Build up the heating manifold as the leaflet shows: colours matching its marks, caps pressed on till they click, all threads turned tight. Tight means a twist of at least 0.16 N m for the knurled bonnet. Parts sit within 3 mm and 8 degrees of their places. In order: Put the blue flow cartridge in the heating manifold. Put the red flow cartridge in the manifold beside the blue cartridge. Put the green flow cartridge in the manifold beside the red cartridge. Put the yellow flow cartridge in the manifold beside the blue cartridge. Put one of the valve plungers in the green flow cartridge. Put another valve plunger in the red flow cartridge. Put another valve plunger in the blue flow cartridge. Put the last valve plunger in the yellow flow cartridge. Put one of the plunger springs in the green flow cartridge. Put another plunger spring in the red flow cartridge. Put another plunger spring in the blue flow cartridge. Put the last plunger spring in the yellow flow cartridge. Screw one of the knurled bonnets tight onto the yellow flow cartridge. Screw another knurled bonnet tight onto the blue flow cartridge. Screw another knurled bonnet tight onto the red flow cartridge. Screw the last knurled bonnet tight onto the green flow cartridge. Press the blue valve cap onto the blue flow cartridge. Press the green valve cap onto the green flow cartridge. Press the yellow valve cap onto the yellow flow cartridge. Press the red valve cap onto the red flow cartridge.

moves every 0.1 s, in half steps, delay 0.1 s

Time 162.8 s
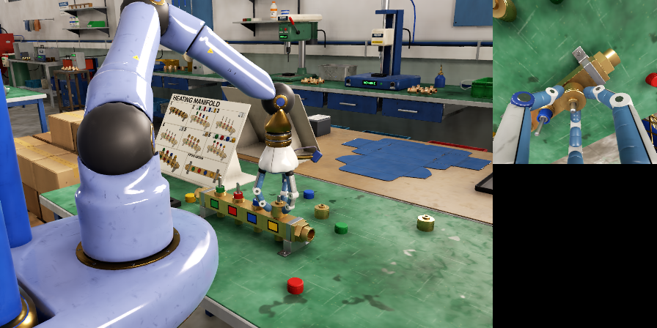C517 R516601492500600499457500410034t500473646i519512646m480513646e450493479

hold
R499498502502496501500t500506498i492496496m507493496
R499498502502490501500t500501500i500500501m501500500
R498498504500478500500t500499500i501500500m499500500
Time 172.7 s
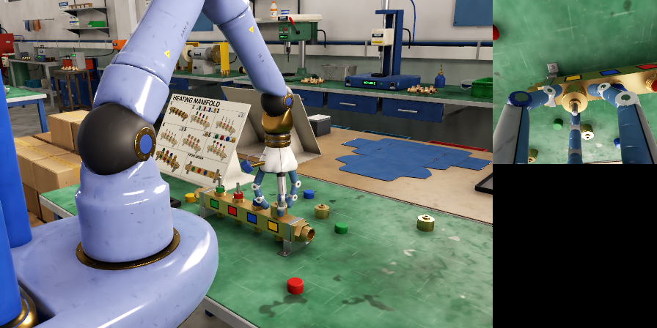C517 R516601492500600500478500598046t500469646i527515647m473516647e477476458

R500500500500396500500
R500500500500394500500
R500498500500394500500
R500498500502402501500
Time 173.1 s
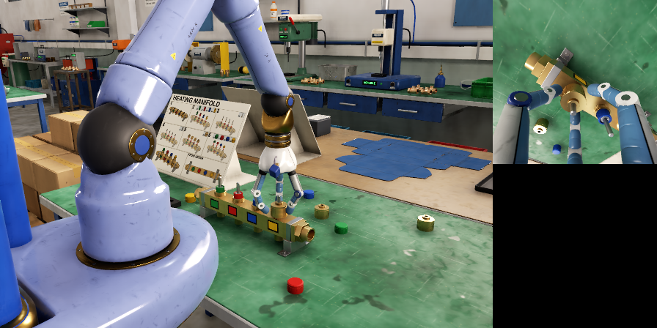C517 R516601492500600500415500552046t500469646i527515647m473516647e483475454

R500500500502440501500
hold
hold
hold
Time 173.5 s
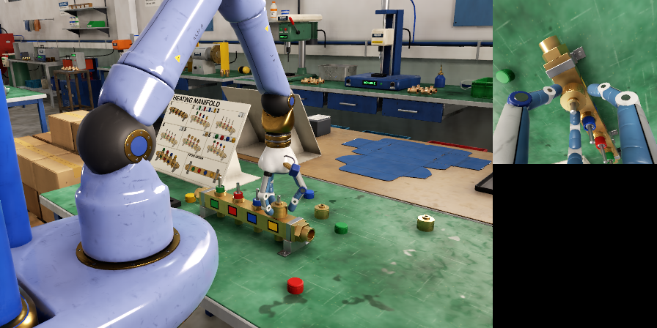C517 R516601492500600500402500518046t500469646i527515647m473516647e487475451

Rt500502500i497499500m503498499
Rt500505500i496498500m505496499
Ri496498500
Rt500502500i496497500m504497500
Rt500499500i496497500m500501500
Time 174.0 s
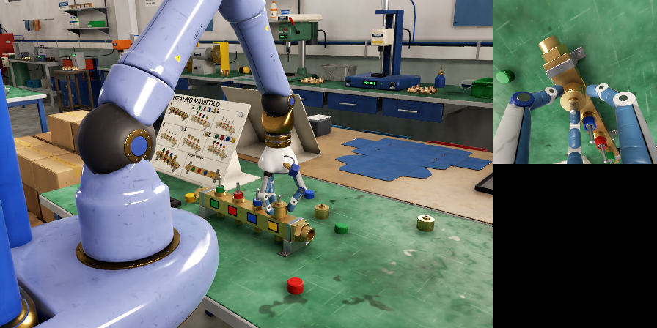C517 R516601492500600500402500518039t500472647i524514647m477513646e487475451

Ri496498500m499500500
Ri495498500
Rt500505499i495497498m506496498
Rt500509497i491495495m511494496
Ri492496496m509495497
R500498500500504500500t500508497i490495495m510495496
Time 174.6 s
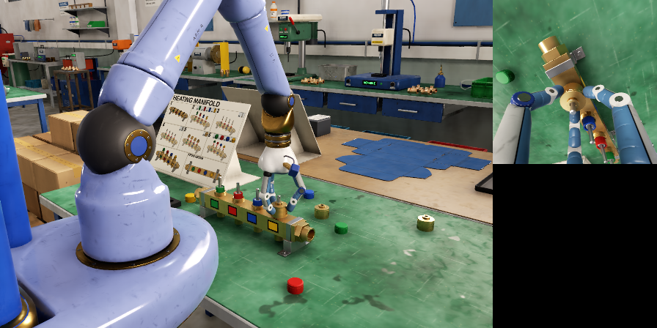C517 R516601492500600500402500518035t500472647i520511647m478513646e487475451

R500498500498532499500t500509497i489494495m511493495
R500500500498564499500
R500498500500586500500t500509497i488493494m512492495
R501498498500596500500t500511496i486493493m513491494e471500520
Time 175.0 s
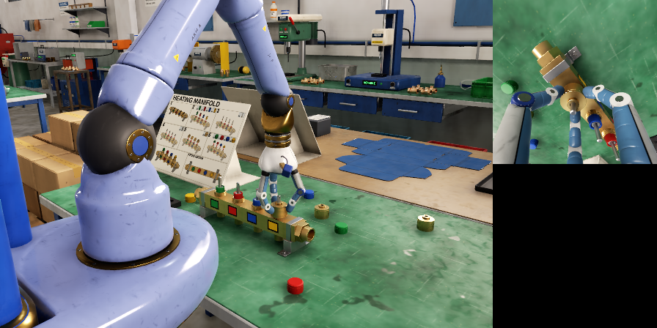C517 R516601492500600500409500542034t500473646i520511646m478513646e485475452

R501498498500600500500t500512495i485492492m515490493
R499498497498600499500i484491492m516489492
R500498496498602499500
R500498496498602499500
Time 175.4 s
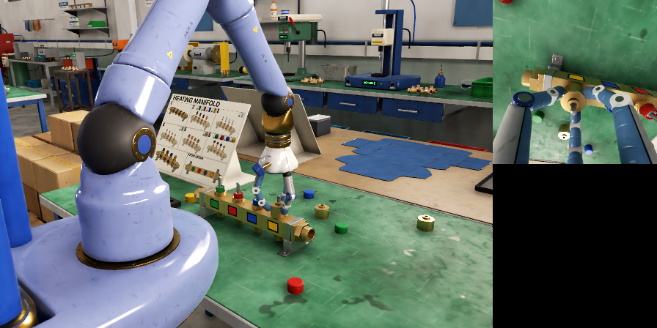C517 R516601493500600500461500592033t500474646i519512646m478514646e479476457

R500498496500600500500
R500498496500600500500
R500498496498600499500
R500498496498602499500e466510525
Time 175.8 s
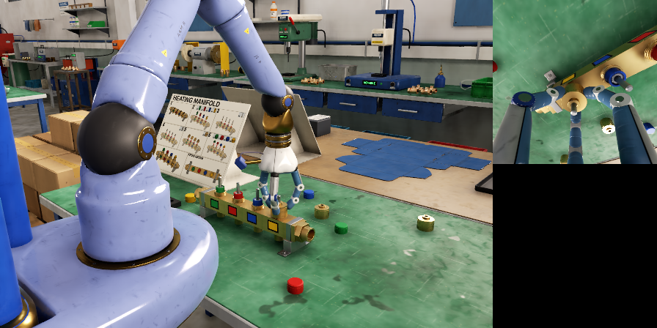C517 R516601493500600500535500594033t500475646i520512646m479514646e474477461

R498498495500602500500
R498498495500602500500
R498498495499600502500
R498498495499600502500
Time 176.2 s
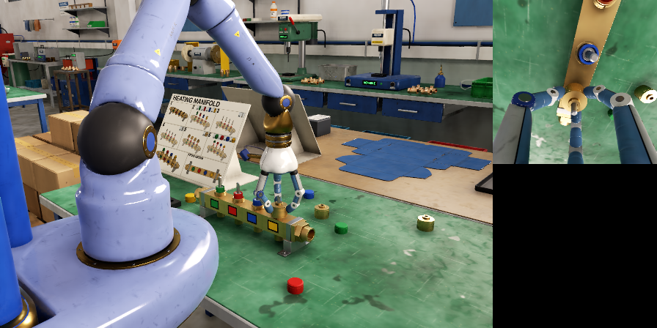C517 R517601493500600500590500543033t500475646i520512646m479514646e468479465

R498498495498600499500i483492492m514487492e467516523
R496498495498600499500
R496498495500600500500
R496498495500600500500
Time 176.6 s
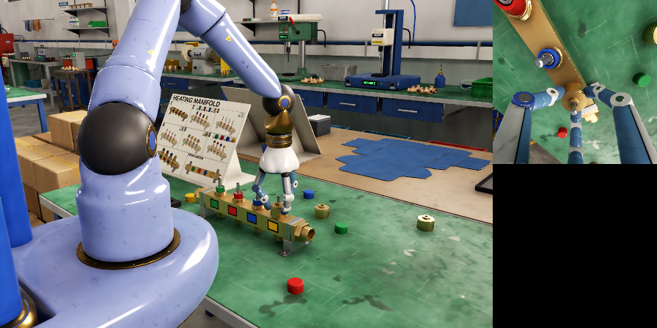C517 R517601493500600500595500469033t500474646i520512646m479514646e462483470

R497498496500602500500e468522521
R496498498500600500500
R496498498500602500500i482492491
R496498498500596500500
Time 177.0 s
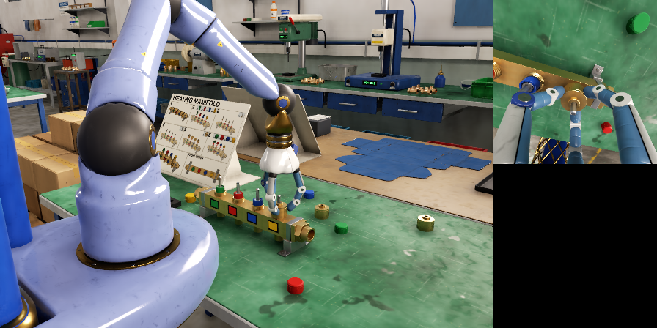C517 R517602492500600500547500412033t500474646i520511646m479513646e456487474

R496496500500574500500
R497496501500552500500
R497498501500542500500e485514510
R497496501500540500500
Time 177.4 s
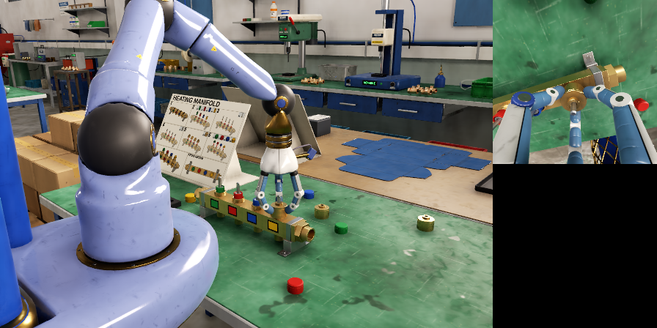C517 R517602492500600500492500400033t500474646i520511646m479513646e452491477

R497496501500538500500
R497496501500538500500t501511496i482494492
R499496502500540500500
R499498502500538500500t501512496i482495492m513486492
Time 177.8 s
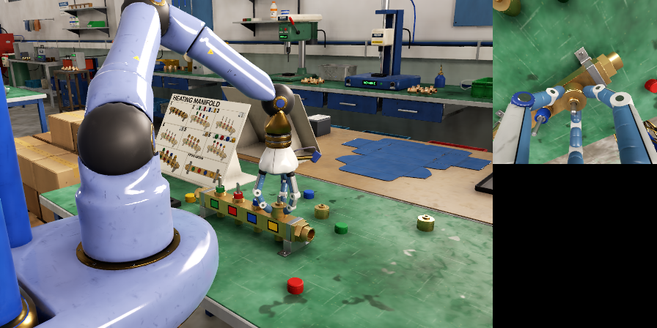C517 R516602492500600500463500407034t500474646i521510646m480514646e450493479

R500498500500528500500
R500496500500518500500t501511496i481496492m512484492
R500500500500496500500
Rt501511496i480497492
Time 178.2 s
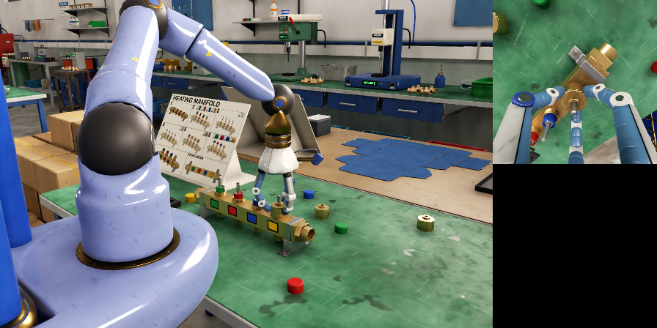C517 R516602492500600500444500417034t500474646i521510646m480515646e449495480

R500498500500496500500
Rt501511496i480495491
hold
Rt501507498i487496495m509491496
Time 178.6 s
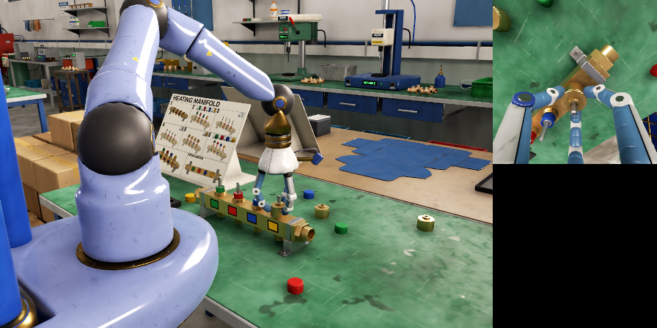C517 R516602492500600500449500414034t500474646i521511646m479514646e449494479

Rt500502499i497499499m502498499
R500496500t500499500i501501500m499500500
R500496500t500499500i501501500m499500500
R500492500t500498500i501501500m498500500
R500484500t500498500i501501500m498501500
R500472500500490500500t500494500i507505500m494503500
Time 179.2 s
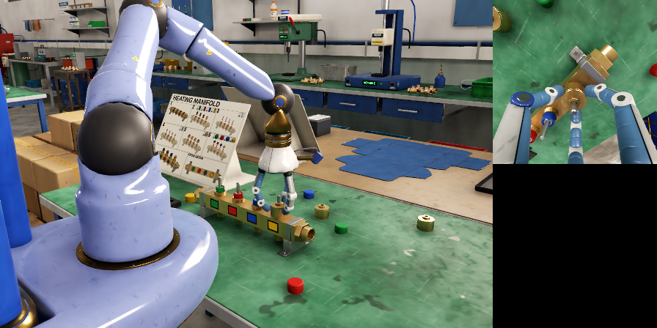C517 R516601492500600500448500414038t500472646i523512647m478515646e449494479

R499456502500460500500t500495500m494502500
R501442494499432502500
R514436474499422502500
R527444451500420500500e525448454
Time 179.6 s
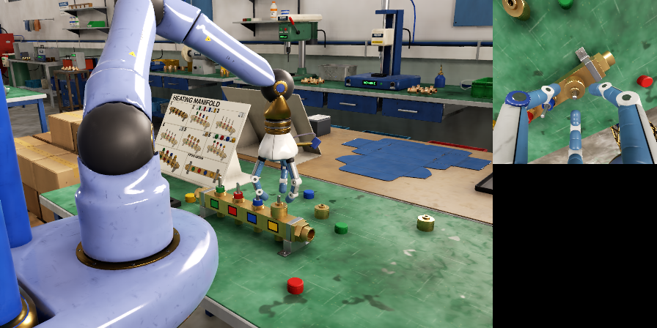C517 R516592492500600500474500403051t500466646i529517647m472517647e449487474

R538470430500420500500m499500500
R546498416497420501500
R551510410497420501500
R550514409497420501500
